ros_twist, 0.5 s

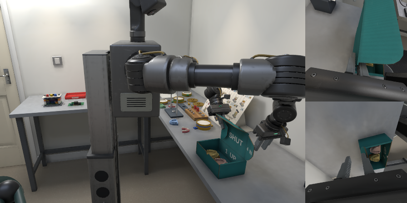R 564 -169 169, -7 34 -94, -98 -19 0, 29. L 499 54 158, 13 -70 -71, -98 -18 0, 6. Base. Camera 75 -910 624, 5 95 -32, 100 -5 0

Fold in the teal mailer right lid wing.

right_twist: {linear: {x: -0.076, y: 0.075, z: -0.016}, angular: {x: 0.49, y: 0.10, z: 0.01}}
right_gripper: {position: 0.052}
left_twist: {linear: {x: 0.000, y: 0.000, z: 0.000}, angular: {x: 0.00, y: 0.00, z: 0.00}}
left_gripper: {position: 0.000}
cmd_vel: {linear: {x: 0.000, y: 0.000}, angular: {z: 0.000}}
